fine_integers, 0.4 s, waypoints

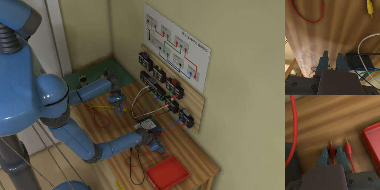R 616 -189 18, 56 -12 -82, -21 -98 0, 22. L 510 115 118, -2 -29 -96, 100 -7 0, 22. Base. Camera -58 -1029 1437, 40 62 -68, 84 -54 0
61623,-18884,1787,29196,-3075,9261,2219,51036,11470,11849,21379,19946,-3205,2249,0,0,0

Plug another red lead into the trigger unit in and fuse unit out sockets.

61640,-18899,1727,29206,-3072,9258,0,51040,11473,11854,21379,19945,-3205,2249,-12,3,3
